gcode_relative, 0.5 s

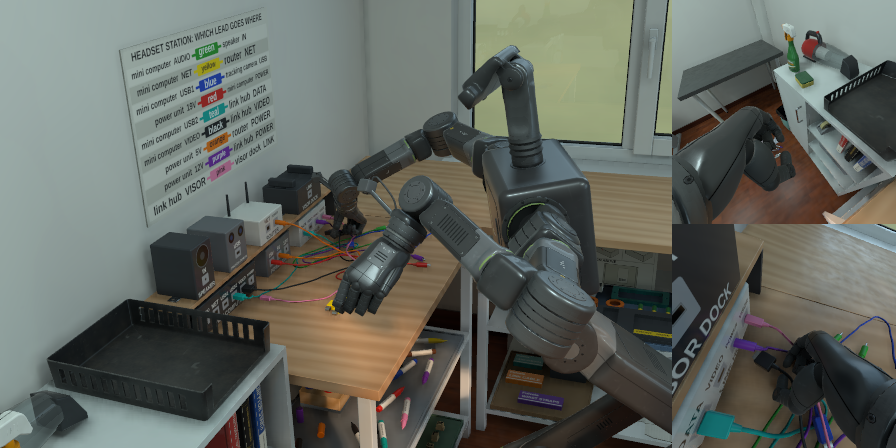R 472 -585 -1, 36 -3 -93, -52 -84 -18, 4, tips 18 32 105, 19 59 106, 6 43 73, -10 40 65, -21 39 58. L 400 334 268, 35 -22 -91, -53 -85 0, 7, tips 17 -31 107, 18 -62 108, 6 -43 74, -10 -40 66, -22 -39 60. Base. Camera 331 1512 907, 6 -92 -38, -100 -5 -6

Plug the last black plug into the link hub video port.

T1 G91 G1 X2.9 Y-1.5 Z0.3 A-2.2 B0.1 C-1.3 S11.4
T1 M100 (thumb) 0.0 -1.6 -0.2
T1 M100 (index) -0.7 4.1 0.4
T1 M100 (little) 0.3 -0.2 1.0
